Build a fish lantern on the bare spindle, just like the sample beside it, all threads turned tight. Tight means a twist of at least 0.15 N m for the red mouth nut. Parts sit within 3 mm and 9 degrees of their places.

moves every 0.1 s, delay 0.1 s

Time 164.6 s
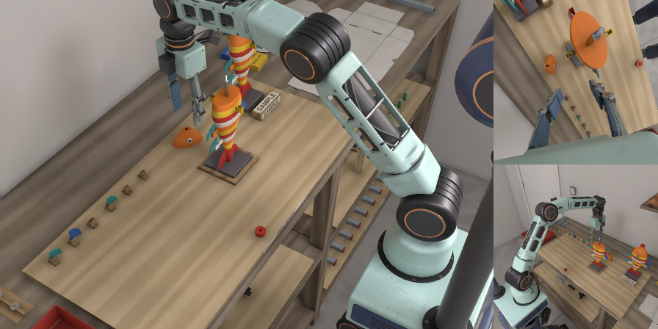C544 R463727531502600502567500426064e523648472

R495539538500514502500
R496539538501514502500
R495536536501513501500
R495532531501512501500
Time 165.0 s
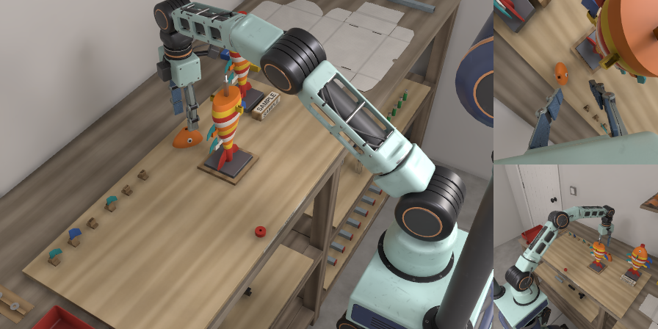C544 R461742546501600501552501414064e519659481

R497524524501509501500
R498515515500505501500
R499506507500502501500
hold
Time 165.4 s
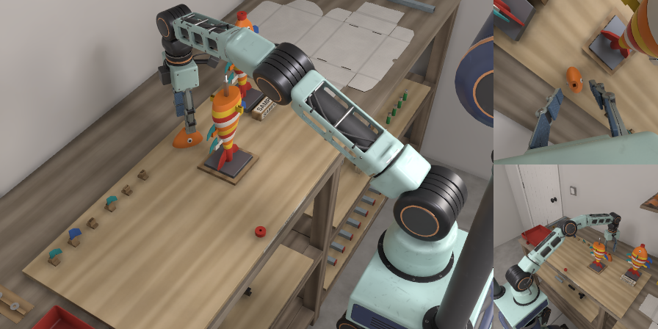C544 R459753556500600501539501408064e516673490

hold
hold
hold
R500503500
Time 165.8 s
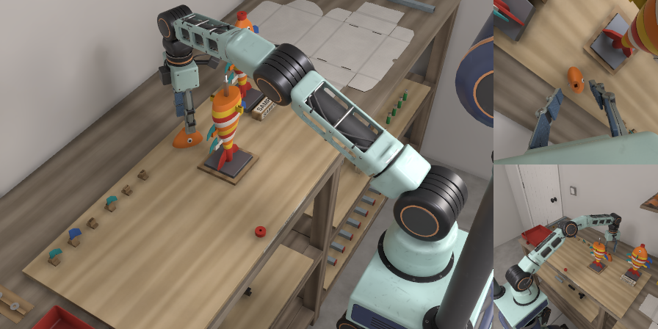C544 R459753556500600501539501408064e517672490

R500506500
R500512500
R500517500500499500500
R501521500
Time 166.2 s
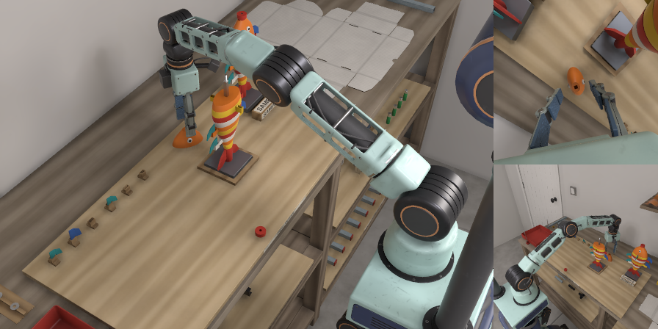C544 R459757556500600501539501408064e516673490

R501521500
R500518500
R500513500
R500508500
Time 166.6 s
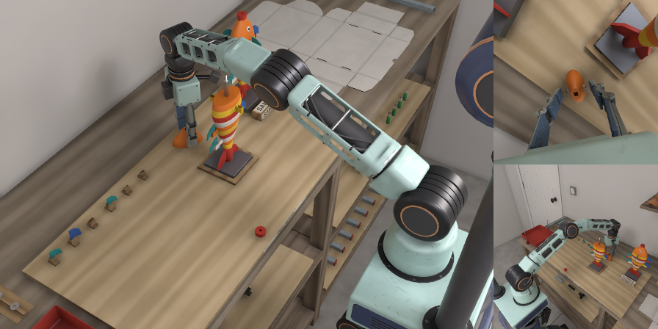C544 R459766556500600501540501408064e515676490

R500504500
hold
hold
R500500500500499500474
hold
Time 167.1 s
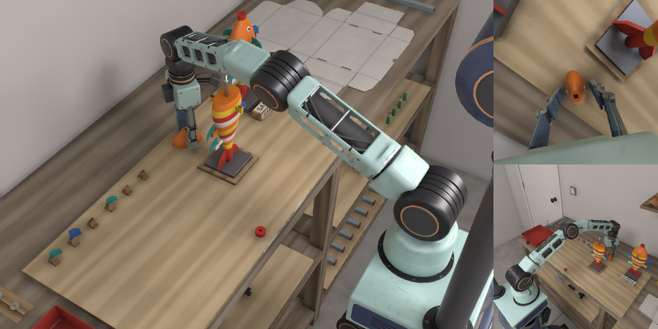C544 R459767556500600501540501408064e515676490

hold
hold
hold
hold
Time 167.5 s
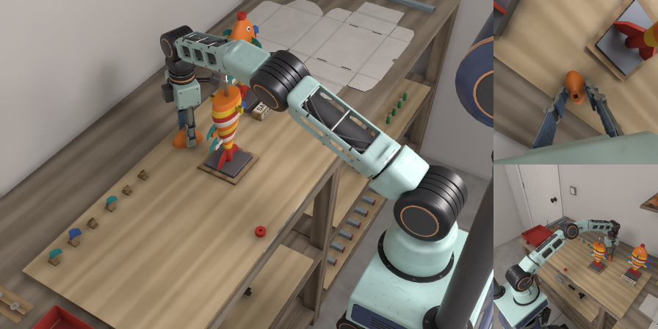C544 R459767556500600501541501409042e515676490

R500498500
R500494500
R500486500
R500476500500499500500
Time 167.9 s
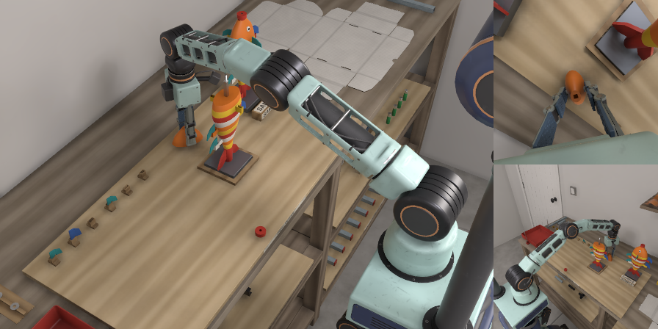C544 R459765556500600501541501409042e515676490

R500465500500496500500
R500455500500494500500
R500451500500492499500
R500448500500490499500
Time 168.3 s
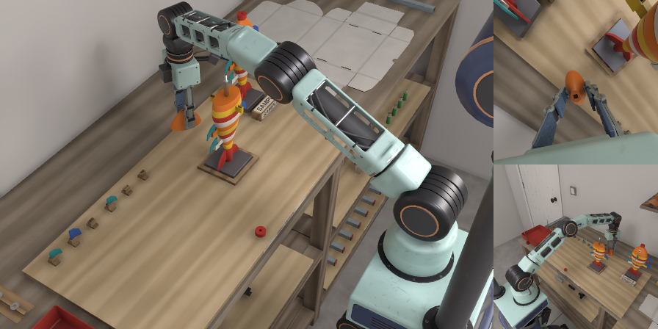C544 R459746556500600502548502412042e518670490

R502448498500489500500
R506447495500489500500
R512449492499489500500
R517451488499489500500
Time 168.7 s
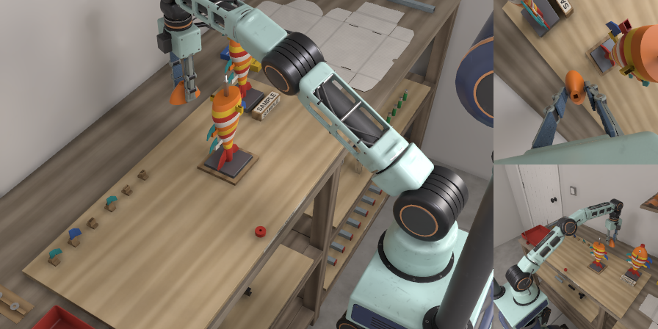C544 R461726555500600502560502420042e520666490

R521452485500489500500
R522454482500489499500
R524458481500488499500
R528465479499489499500
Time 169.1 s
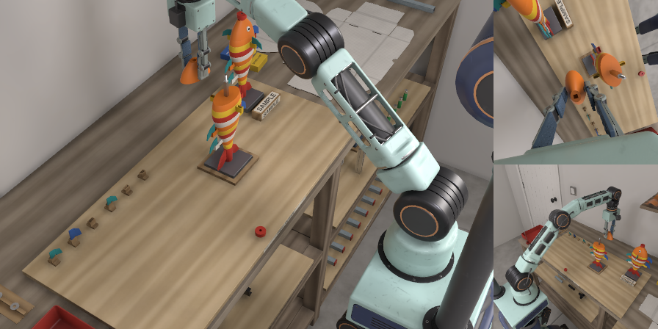C544 R471704547499600502575502433042e529648481

R531472476499490499500
R532482476500490499500
R527491479500492499500
R519496486500495500500
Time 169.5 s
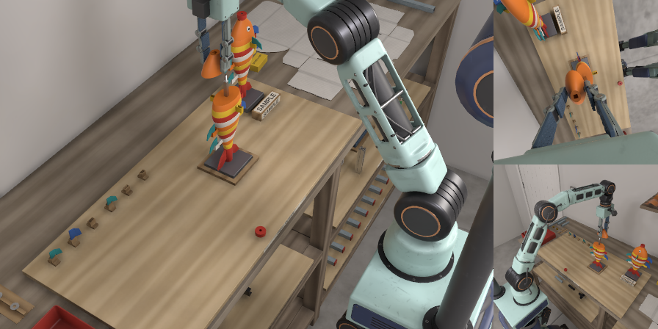C544 R484695537500600502583501445042e541634469

R511498492499497500500
R504499497499499499500
hold
hold
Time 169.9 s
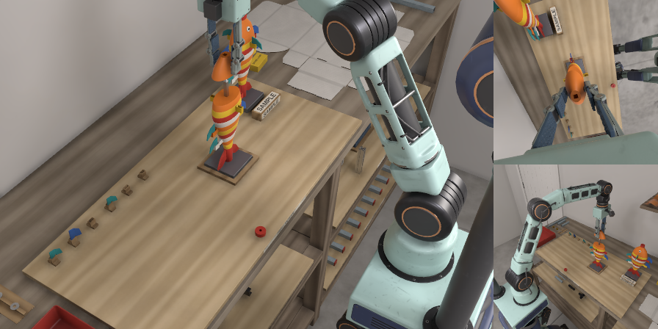C544 R487694535500600501585500447042e544632467

hold
R501501500
R500503500
R500505500
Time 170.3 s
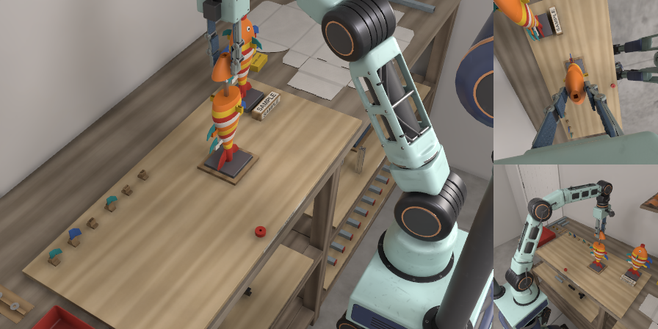C544 R487695535500600501585500447042e544632467

R500507500500499500500
R501509500
R501511500
R500514501
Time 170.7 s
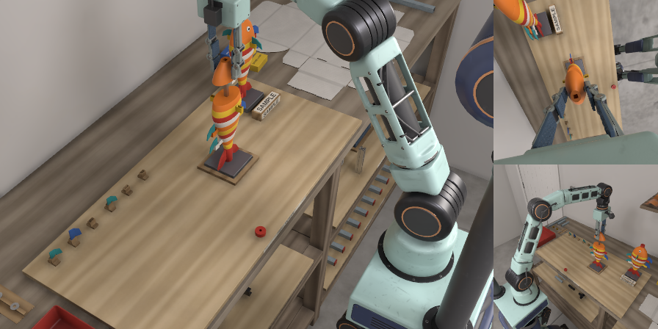C544 R487699535500600501585501447042e544631467

R500516500
R499519500
R500521500
R500520500
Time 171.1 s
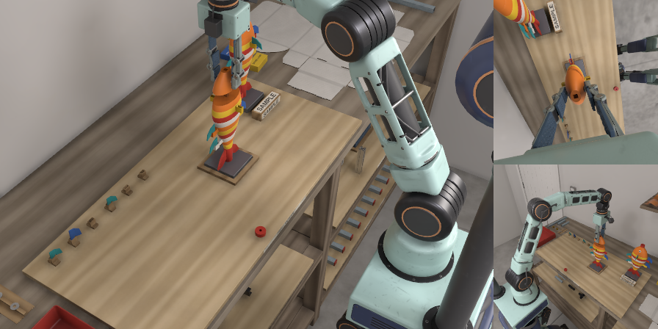C544 R487707535500600501585500447042e543632467

R500516500
R500510500
R500505500501500500517
hold
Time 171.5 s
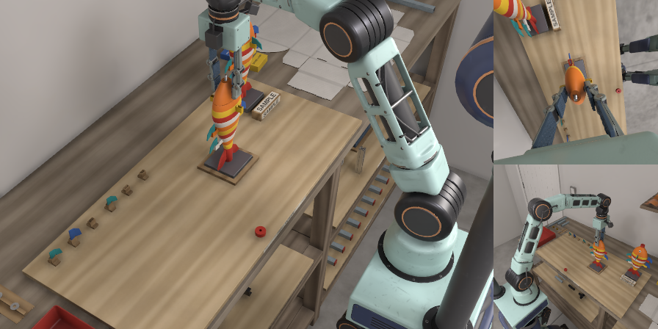C544 R487712535500600502585501447044e543632467

hold
R500500500
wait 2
R498497496
R496494492
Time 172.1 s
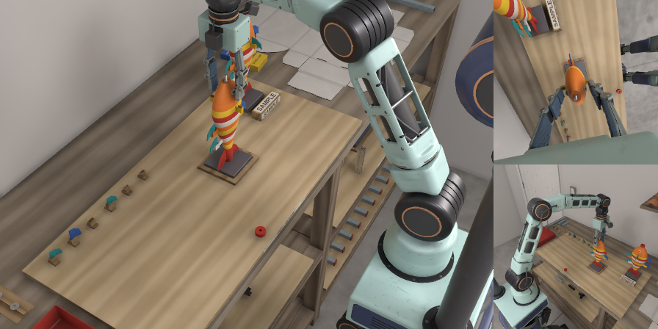C544 R487712535500600502585501447059e543632467

R492489486
R490488481500499500500
R492493477500495500500
R497501475500491500500
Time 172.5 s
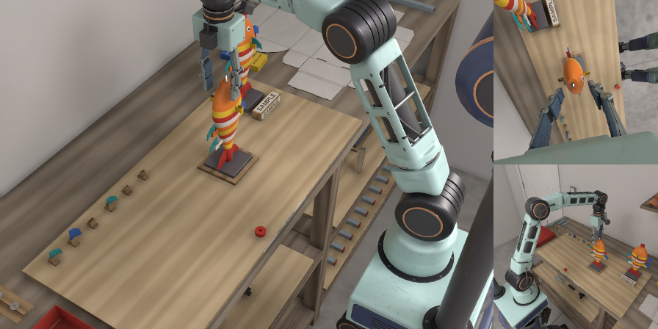C544 R483708528500600502586501449059e544630463

R504511476500487500500
R508520476500484500500
R511525477500482500500
R513526476500481500488
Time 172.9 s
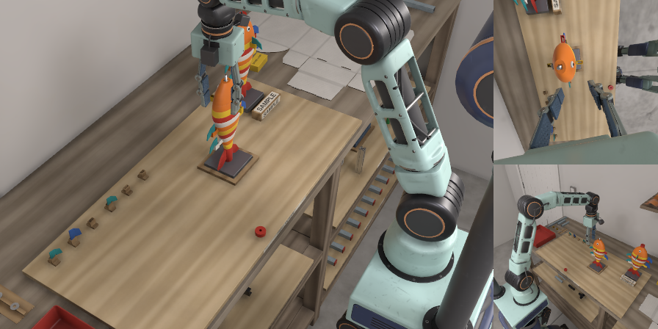C544 R485713518500600502595501467059e550626458

R513527476499481500500
R512526478499482499500
R512527478500482499500
R513527476500481500500
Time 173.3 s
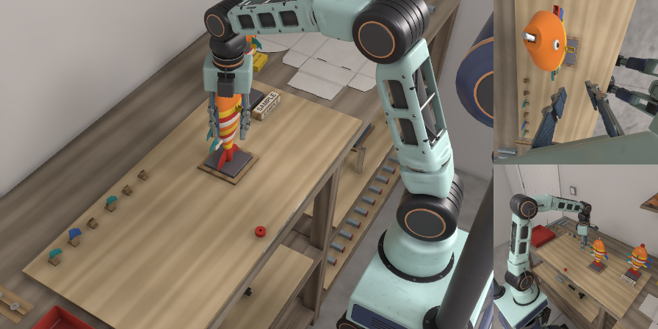C544 R490725508500600502600500495047e555624454

R513526476499481500500
R513526477499481500500
R512526477500481500500
R512526477500482500500
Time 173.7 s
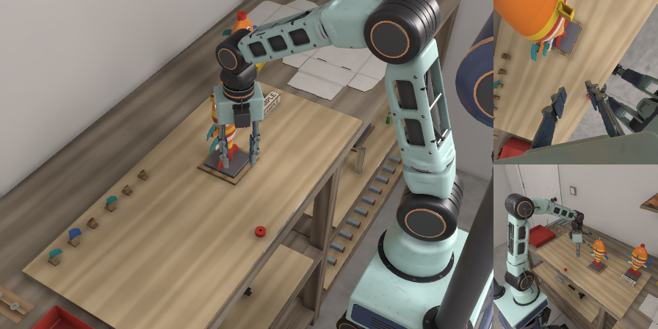C544 R496737497499600501597501524047e558622452

R512526477500482499500
R513527477499481499500
R513527477499481500500
R513526477500482500500
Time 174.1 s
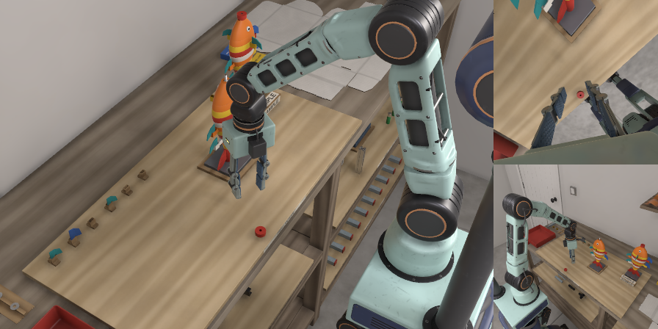C544 R501749487500600501586500551047e558622452

R512524478500483500500
R510521481500485500500
R507516487500489500500
R504510492499493500500
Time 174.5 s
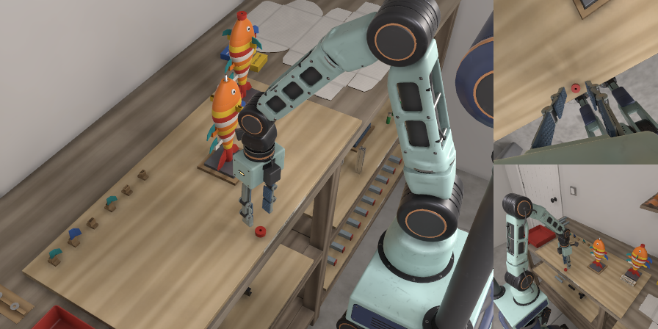C544 R505759478499600501572500570047e557623451

R502504496
R501501499500499500500
hold
hold
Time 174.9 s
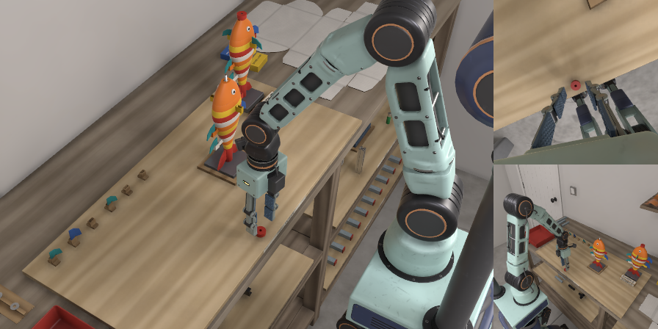C544 R506761477499600501568500573047e556623451

R500503500
R500506500
R500509500
R500511500
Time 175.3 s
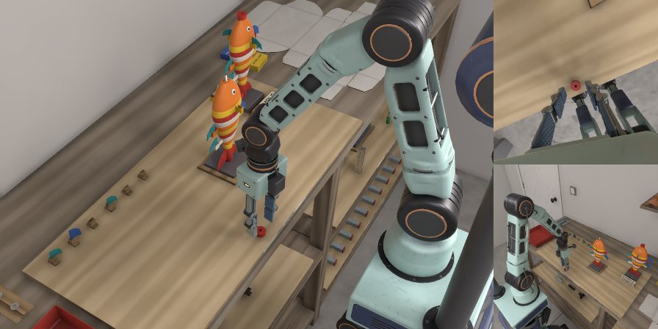C544 R506762477499600501568500573047e554623452

R500512500
R500511500
R500507500
R500504500
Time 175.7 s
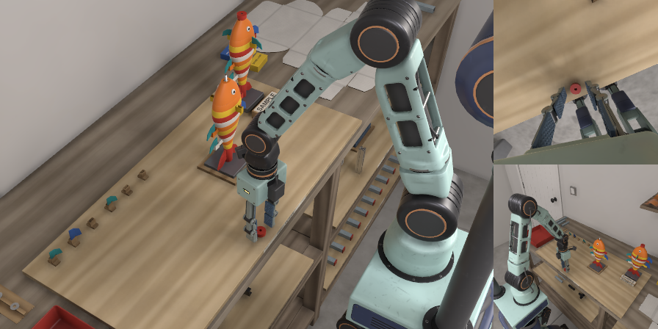C544 R506767477499600501568500573047e551625453

hold
hold
R499499500500500500472
hold
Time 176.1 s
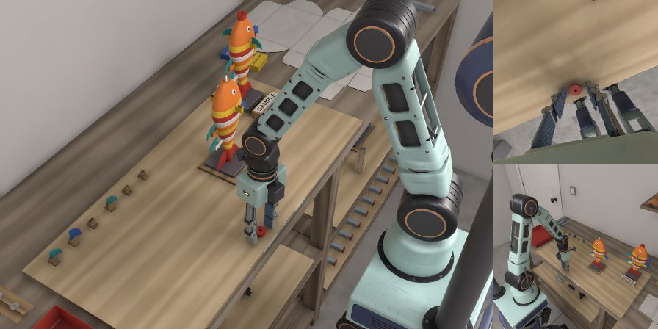C544 R506768477499600501568500573047e550625454

R500500500
hold
hold
hold
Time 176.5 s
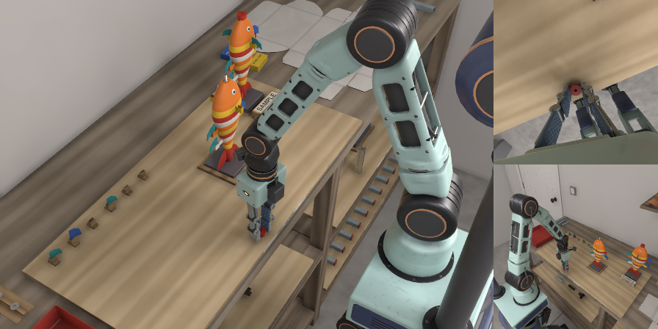C544 R506768477499600501568500573024e550625454

hold
R500496500
R500491500
R500482501500498500500
R499474503500496500500
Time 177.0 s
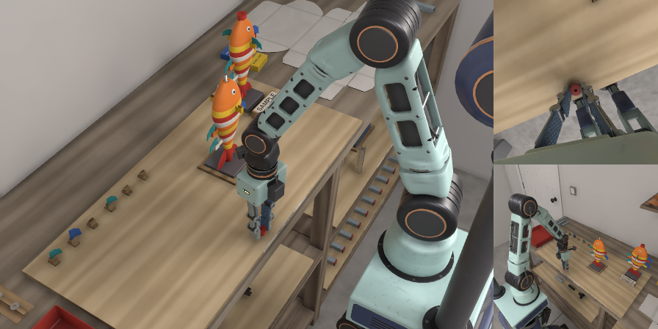C544 R506765477499600501568500573024e554624452

R498465505500492500500
R497458507500489500500
R497453509499486499500
R496450510499483499500
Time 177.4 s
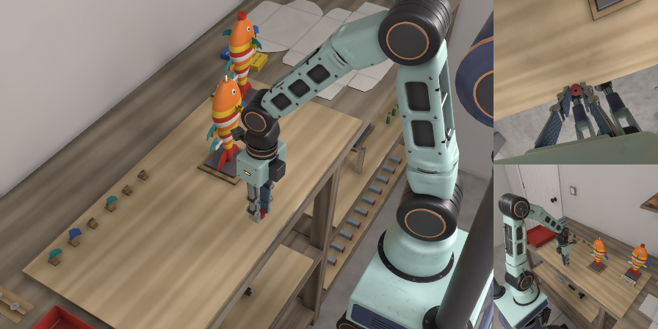C544 R505749479499600501558500582024e566620448

R496449511500481499500
R496450511500481500500
R496450512500482500500
R496450512500482499500
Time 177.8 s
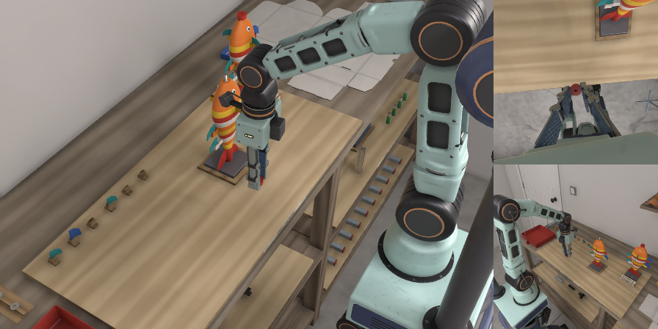C544 R504726484499600500533500594024e575618445

R495449511500482499500
R495450512500482500500
R494455516500482500500
R492462521500482499500
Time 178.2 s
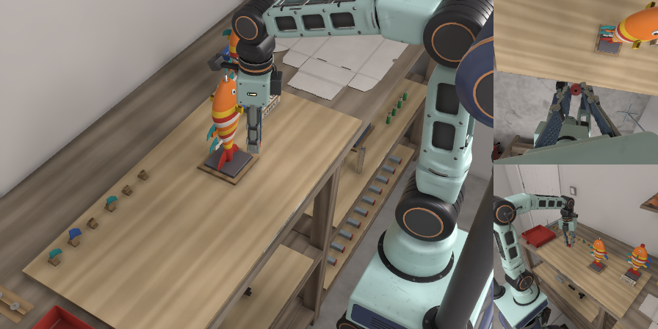C544 R502704489499600501507500600024e576618444

R489474529500481499500
R486485537500481500500
R484495545500482500500
R483500549500482500500
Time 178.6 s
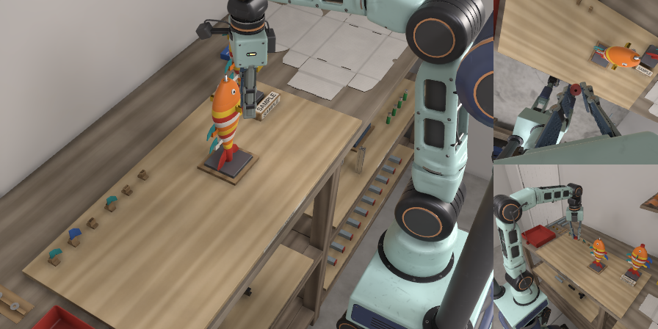C544 R498694500500600500483500598024e570619449

R482502551501482500500
R482502550501482501500
R484502544501484501500
R487502538501486501500
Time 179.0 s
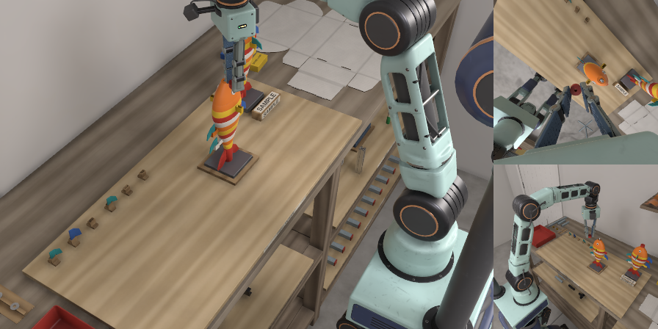C544 R491695524500600500454500589024e553627465

R490502527501490500500
R493501518501493500500
R497500508
hold
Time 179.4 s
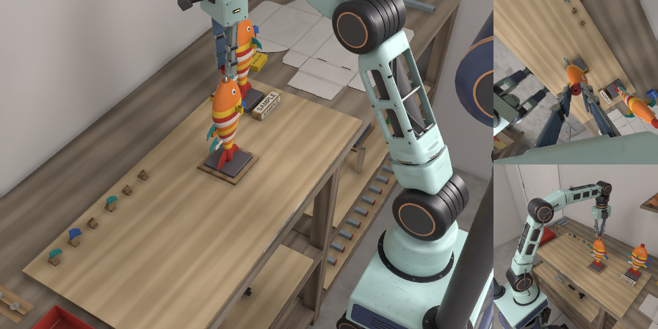C544 R487695535501600501442500582024e548631471

hold
hold
R500501500
R500502500
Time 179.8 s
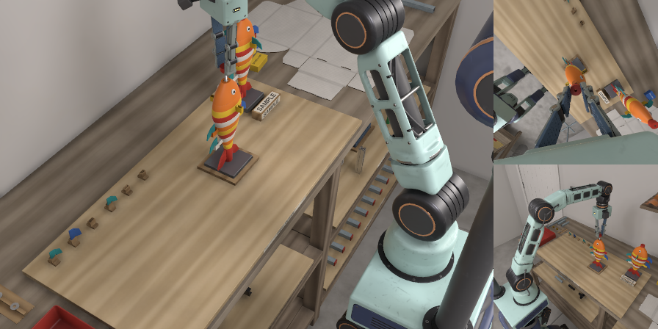C544 R487695535500600501442499582024e548631471

R500504500
R500506500500500501500
R500507500
R500507501
